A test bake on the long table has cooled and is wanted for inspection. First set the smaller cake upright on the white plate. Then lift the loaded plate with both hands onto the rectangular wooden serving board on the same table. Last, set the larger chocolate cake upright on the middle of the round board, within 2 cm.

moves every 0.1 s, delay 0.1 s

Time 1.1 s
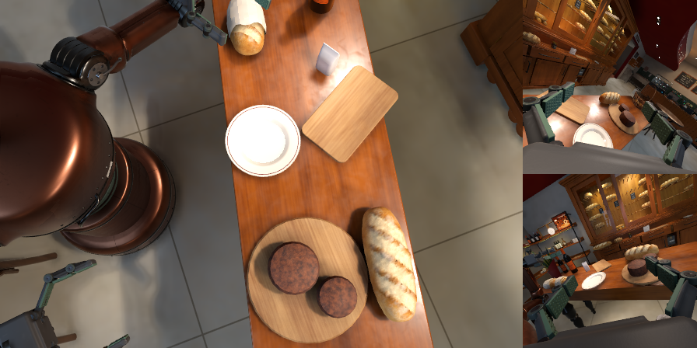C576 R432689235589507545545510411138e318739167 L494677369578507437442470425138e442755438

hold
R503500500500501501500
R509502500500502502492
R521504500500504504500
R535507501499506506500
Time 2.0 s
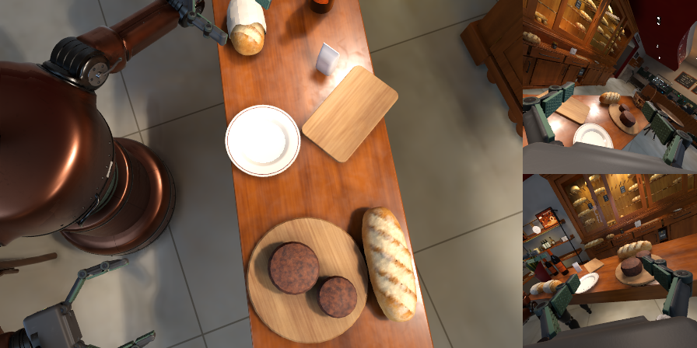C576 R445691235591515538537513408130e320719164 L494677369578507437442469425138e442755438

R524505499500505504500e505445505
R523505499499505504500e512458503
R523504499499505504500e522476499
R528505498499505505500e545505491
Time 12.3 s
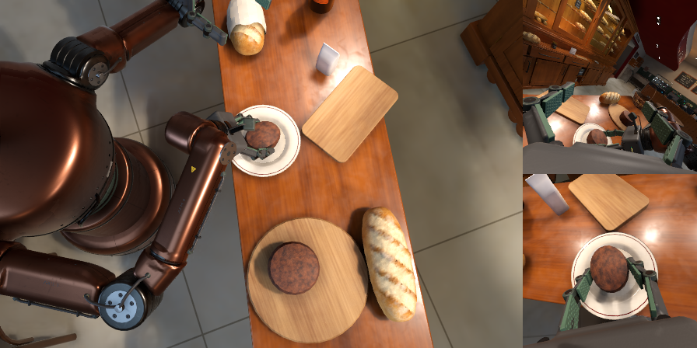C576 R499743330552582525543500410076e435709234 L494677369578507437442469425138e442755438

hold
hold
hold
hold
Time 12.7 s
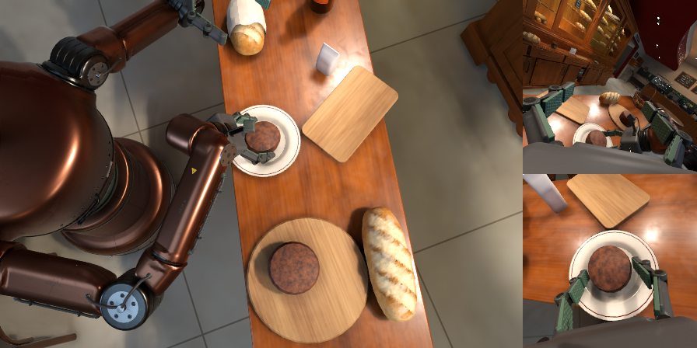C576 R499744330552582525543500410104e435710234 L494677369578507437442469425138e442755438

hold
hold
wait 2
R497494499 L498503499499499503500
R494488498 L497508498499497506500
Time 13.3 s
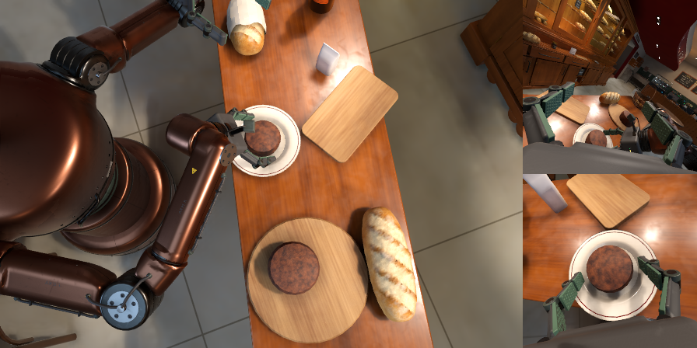C576 R499744330552582525543500410116e435710234 L494677369578507437442469425138e442755438

R489475495 L494517495497494513500
R485464492500500500460 L491526492496492520460
R482457486503502503460 L488537489494489528460
R481458480508505507460 L486545487493486534460
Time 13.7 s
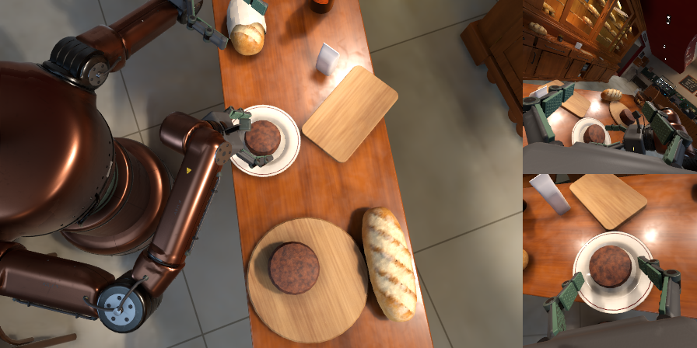C576 R496736328552582525543500410113e434705232 L492683368579516442452459423137e440751441

R485471472515510513460 L484550486492484537460
R489487465521513518460 L484552485492483539460
R494500462525516522460 L483553486492483540460
R496505460527517524460 L483553486492484540460
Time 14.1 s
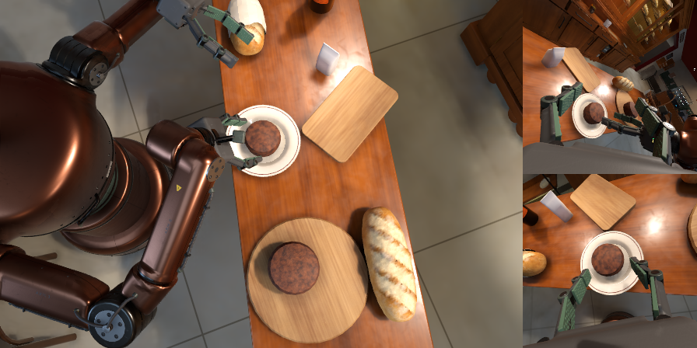C576 R491727321546583531535516408084e432706225 L488696364578539451480441422109e439742446

R496506460527518524460 L482553486492484540460
R496506460527518524462 L482552485492484540460
R496506461527518524500 L482551485492484540460
R497508463526517523500 L484551485492484537460
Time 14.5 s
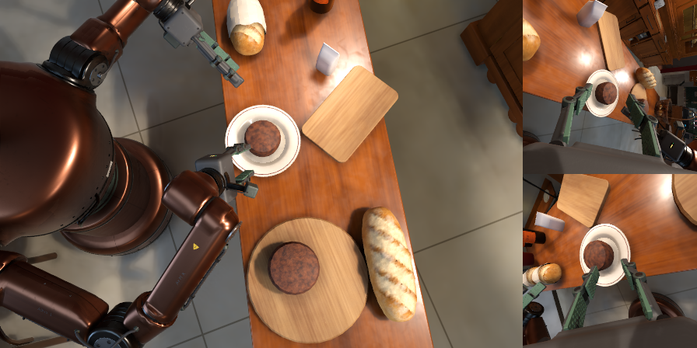C576 R490729309532581549509549413047e428718214 L483713359562566459522435428073e439730448

R499515473522514520500 L489550486493487530463
R501523485517511515500e485542489 L495549486495491522500
R502526498511507509500 L500541489
R502523504 L503531492499498506500
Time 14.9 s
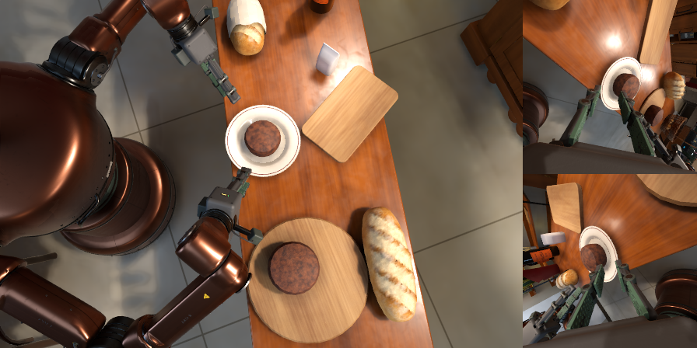C576 R490734299523572565480569431028e421735206 L479731354540583461556444439032e438727449

R501514505 L502518495
hold
L500502499
hold
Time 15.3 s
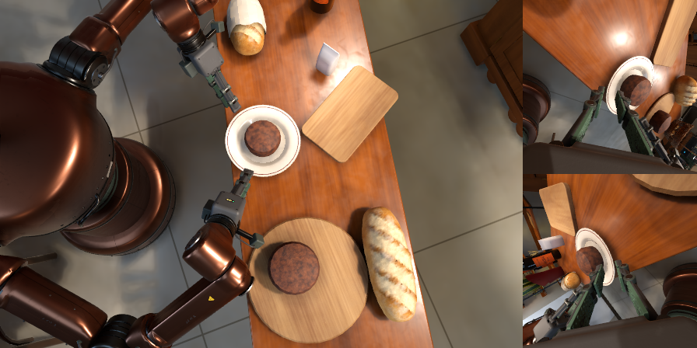C576 R490739300523570567477571433028e420738206 L480738352538584461558446440027e438729449

hold
hold
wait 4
R501502502 L500501498501499501500
R502504504 L502503496502499502500
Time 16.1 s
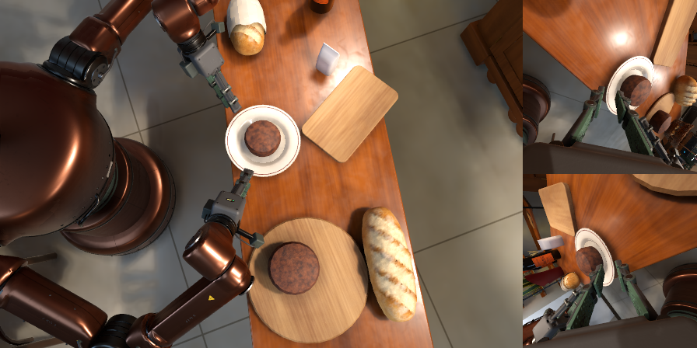C576 R490739300523571567477571433028e420738206 L480738352538584461558446440027e438728449

R503508508 L504506493504498504500
R504511511 L506510491504498505500
R504513513 L506514491504498504500
R504513513 L506516491
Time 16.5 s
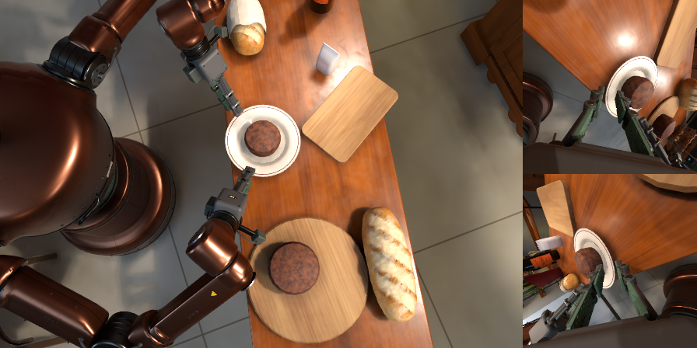C576 R491741303523571567477571433028e421739208 L481740350535587465562451439027e439723449

R504511512 L506516493
R503509509 L505513494
L503508497
R500503503
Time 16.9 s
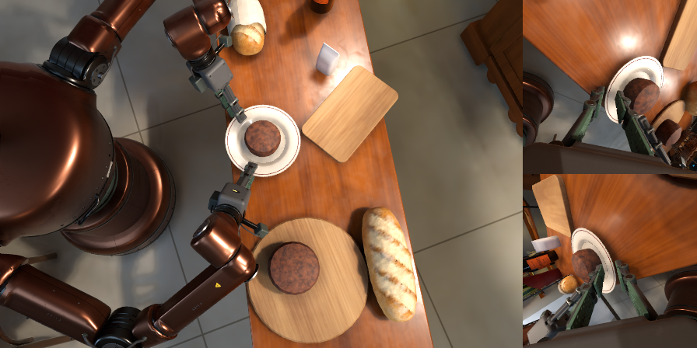C576 R493745306523571567477571433027e422740210 L483745348534588467563452438027e441718448

hold
R500500501500500500473 L499500500500500500473
R500500500
hold
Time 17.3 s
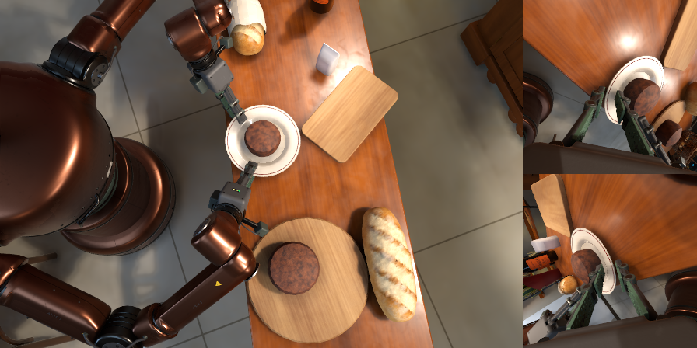C576 R493746307523571567477571433025e422741211 L483745348534588467563452439023e441719448

hold
hold
hold
hold
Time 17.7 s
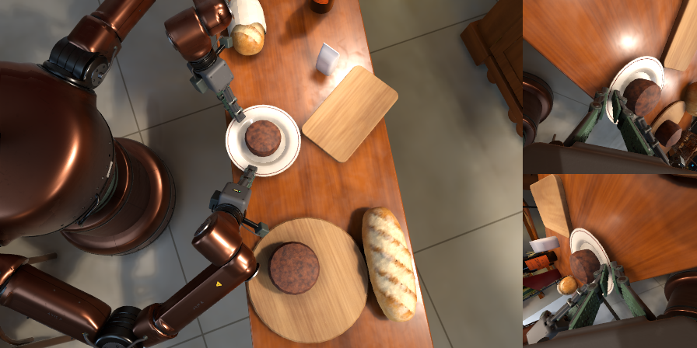C576 R493746306523571567477571433009e422741210 L483745348534588467563452439012e440719448

hold
hold
hold
R499494501500500499500 L500495499501501499500
R499488501500500498500 L499490499502501497500
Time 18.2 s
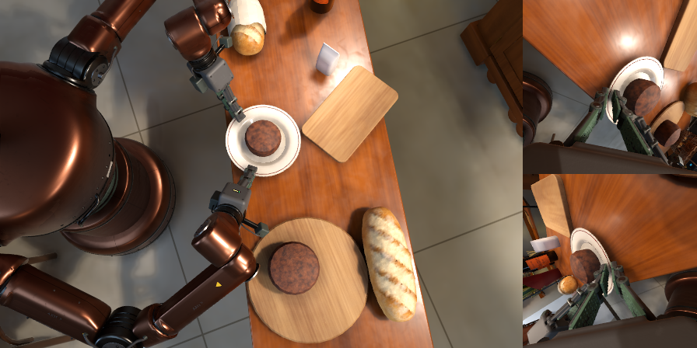C576 R493746306523570567478571433009e421741210 L483745348535588466563452440011e440720448

R499477501501500495500 L499478498502501495500
R499467502501500493500 L499469499503502493500
R505459504501500493500 L506462501503503494500
R513459506501501495500 L515462504
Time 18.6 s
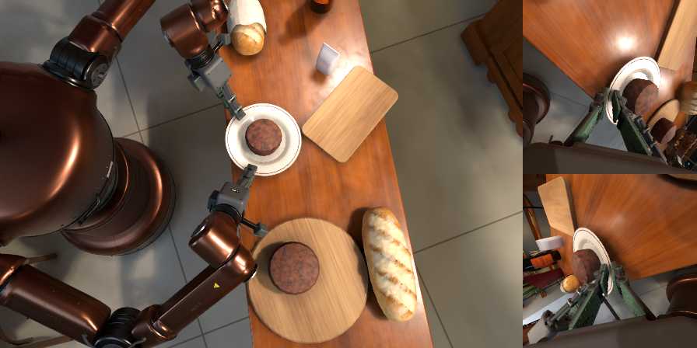C576 R493742306526569568479572434009e422740210 L484741348538586467562450440011e441718448

R527469511500503498500 L532472509502505498500
R540481515500504499500 L546483513502506499500
R549490517500506499500 L557492516502507498500
R554495519500506498500 L563497518502508498500
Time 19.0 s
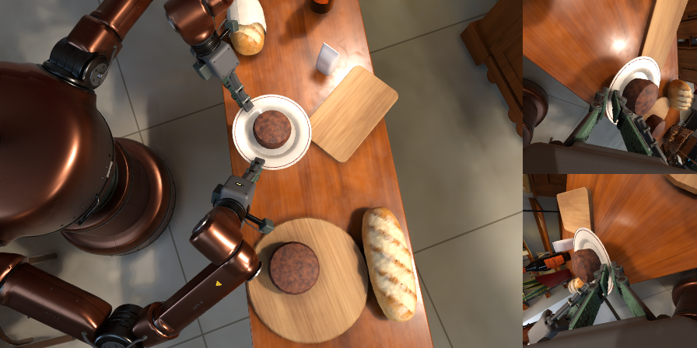C576 R501732309529568567479573435008e427731216 L494731351538586465558449437011e442713447

R555496520500507498500 L565498518502508498500
R555496520499507498500 L565498518502508498500e505474494
R555496520499507498500 L565498518502507498500
R554496520499507498500 L564498517502507497500
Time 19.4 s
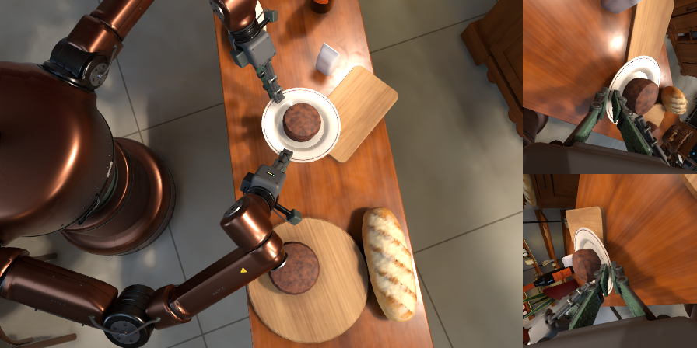C576 R517732313533568566475574437008e432726225 L511731356535586463554449433011e444710446

R549496519499507498500 L558498516502506497500
R544496517499506498500 L552498515502505497500
R536501515499505498500 L543502513502504497500
R529508513499504498500 L534509510502504497500
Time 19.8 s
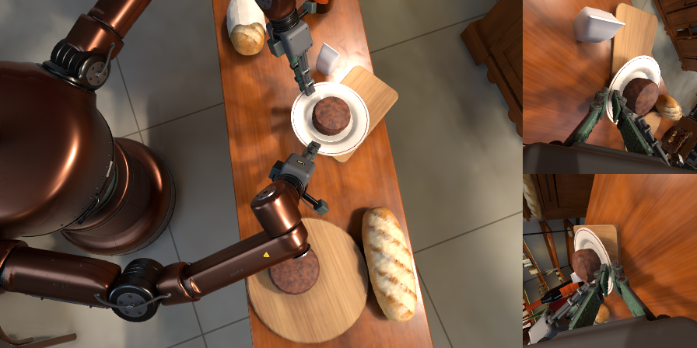C576 R533732318538568563471573439008e436718239 L531731361533586460549449430011e446700442

R520514509 L524515506
R511516505 L513517502
R504511503 L505512500
hold
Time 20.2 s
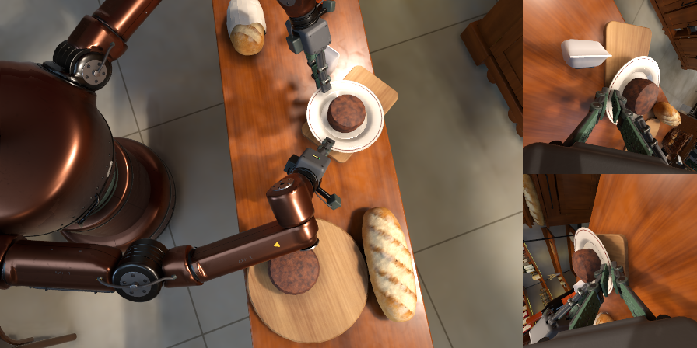C576 R541737321541567562469574440008e437716248 L541736364533585459547448429011e451705440

R499500502499500499500
hold
R499497502
hold
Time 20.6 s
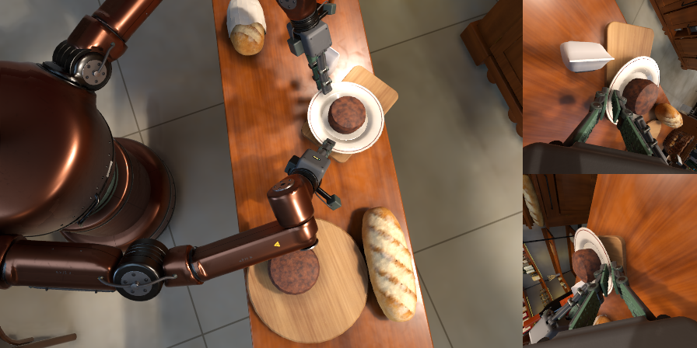C576 R541738321541567562469574440008e437717248 L541737364533585460547448429011e451705440

L498498498
R499499502 L498500499
R499502502 L498503499
R499505502 L498507499
R499507501 L498508498
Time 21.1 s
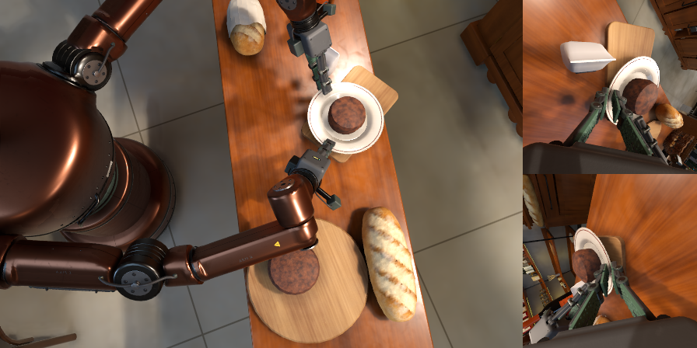C576 R541739322541567562469574440008e437717248 L541738364533585460547448429011e451705440

R499507501 L498508498
R498506501499500499519 L498507498502502499516
hold
L498501499
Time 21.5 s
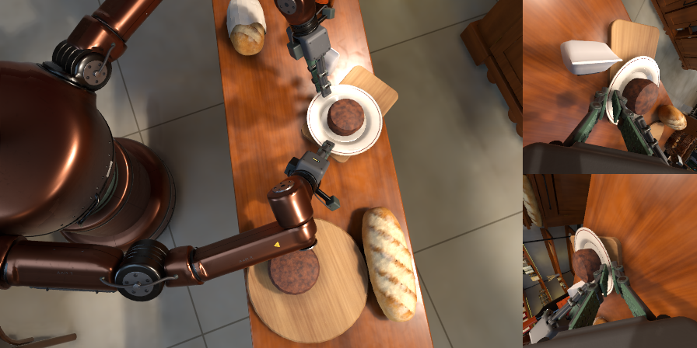C576 R541742322541567561470574440017e437719247 L541741364533585460546448428019e450706440

hold
R500500499 L499500500501500500500
L500500500
hold
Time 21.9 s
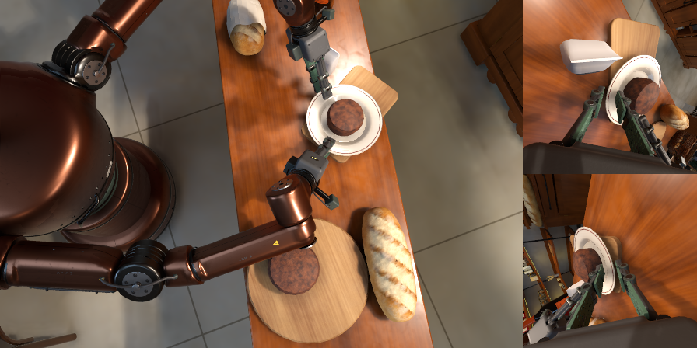C576 R541742322541568561470573439027e437719247 L540742364533586461545449427027e450706440

hold
hold
R497495496 L498496501
R494490491 L496492503
R489480483 L493484507e493492504
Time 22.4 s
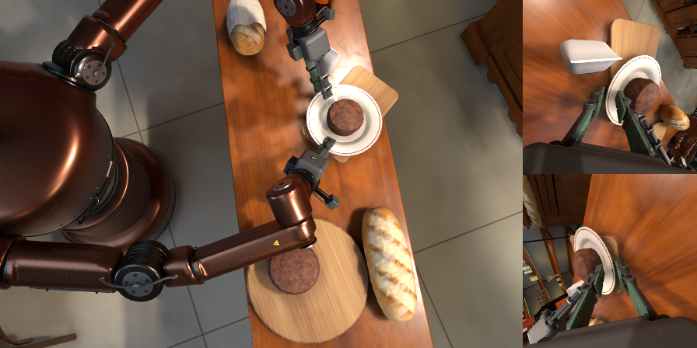C576 R541741321541568561470573439027e437719246 L540741364533586461545449427027e450705440

R484471477 L490476510
R483458475e498490474 L486470512
R482451474499499500540 L481467511
R478452465493498499540 L472466509
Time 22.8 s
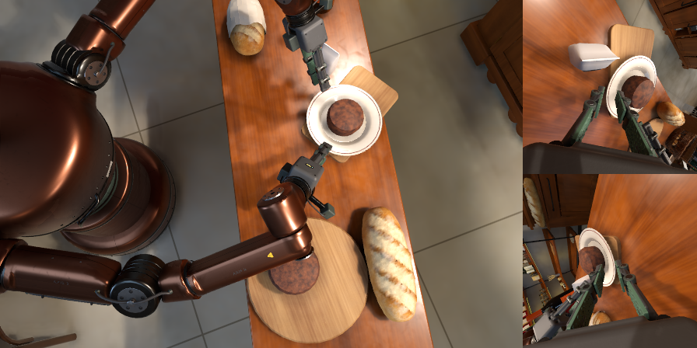C576 R536730314542568561470573439029e436717238 L537733368534586461545449427027e446700442

R473460452485496497540 L465465506500500500540
R468473438477494494540 L458464504500500500540
R465485428472493493540 L456465504500500500540
R463493424469493493540 L459468504500500500540
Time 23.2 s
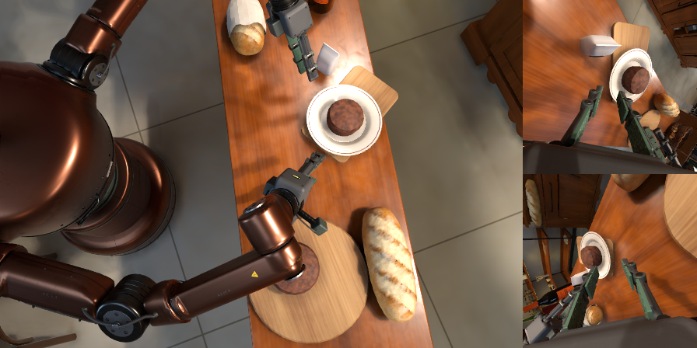C576 R527720297543576549477561425062e432709225 L525722369534585460545448427042e443704445

R462496422468493493540 L465473504500500501540
R461497422467493493540 L474480503501500501540
R462497422468493493540e472482452 L482487502501500501540
R463497423468493493540 L490493500501500501540
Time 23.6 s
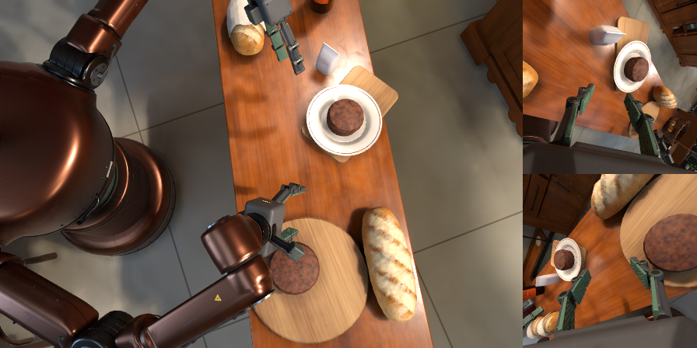C576 R517718276547584527486537408093e427704212 L516715371534585460545448427073e442707447

R466499427470493494540 L495497500500500501540
R477509438474494495500 L498498500500500500540
R490519453480495497500 L499499500500500500540
R502525471 L499499500500500500533
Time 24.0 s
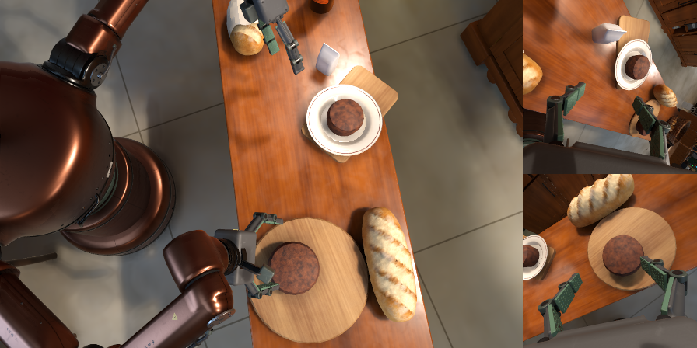C576 R507719254553585504494508400129e417699198 L514714371534586461546449427109e442707447

R508523485494499500500
R507514494
hold
hold
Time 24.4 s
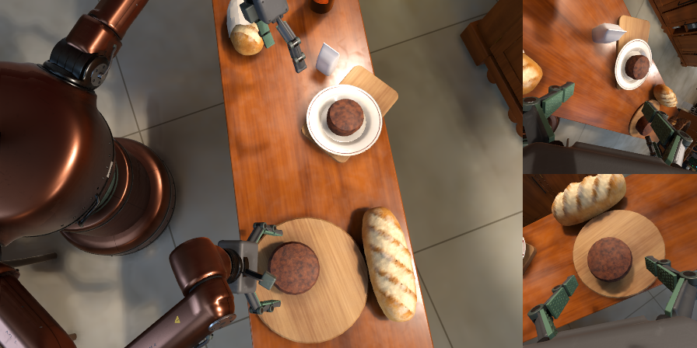C576 R509726249553585498496500400138e415702195 L514714371533586461546449427138e442707447

R500501500
hold
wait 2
R502504500
R506510500
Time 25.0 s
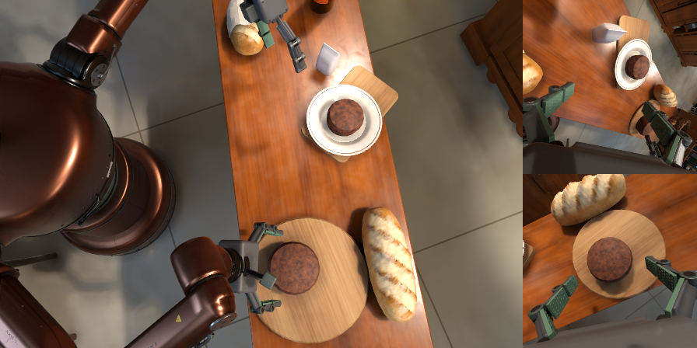C576 R509726249553585498496500400138e415702195 L514714371533586461546449427138e442707447

R512519499 L500500500
R516527499
R519531499
R519532500500500500495
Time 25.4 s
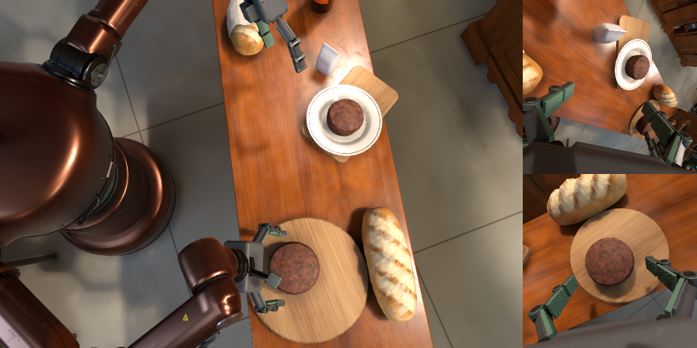C576 R512731248553585498496500400138e416704196 L514714371533586461546449427138e442707447

R517528499
R513522499
R508513500
R504506500
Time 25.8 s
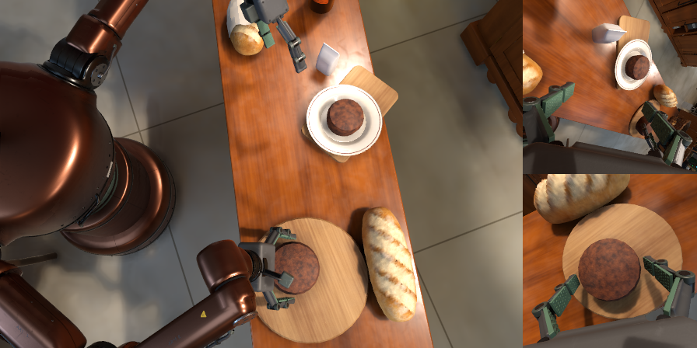C576 R518740248552585498496500400133e418709198 L515714371533586461546449427138e442707447

hold
R500500499500500499486
hold
hold
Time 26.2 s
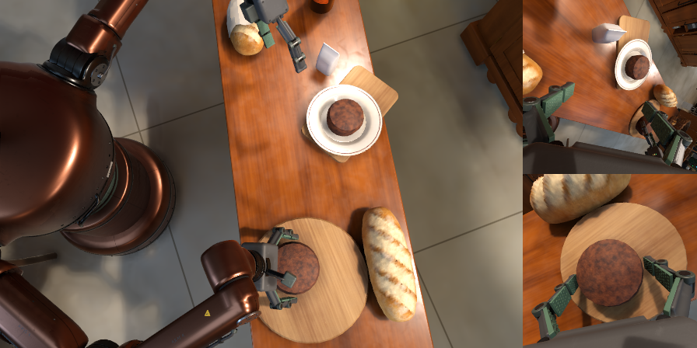C576 R519742248553585498496500400130e418710198 L515714371533586461546449427138e442707447

hold
hold
hold
R500500500500500500490
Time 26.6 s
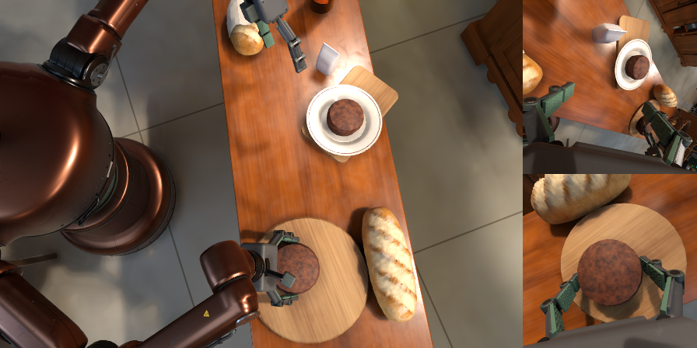C576 R519742248553585498496500400120e418710198 L515714371533586461546449427138e442707447

R499499500
R498497500500500500490
R497496500
R497495500500500500490
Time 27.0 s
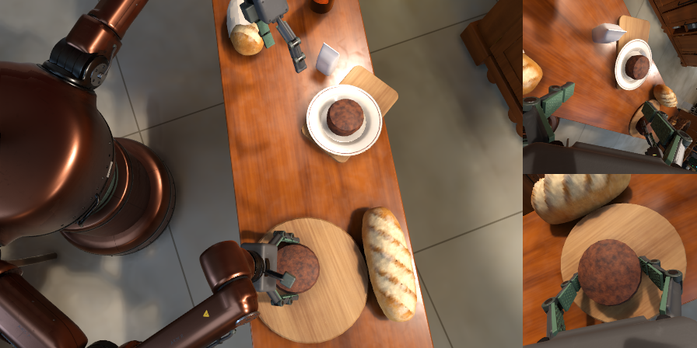C576 R519741248553585498496500400117e418710198 L515714371533586461546449427138e442707447

R497495500500500500490
R498495500500500500490
R498496500500500500490
R499497500500500500490
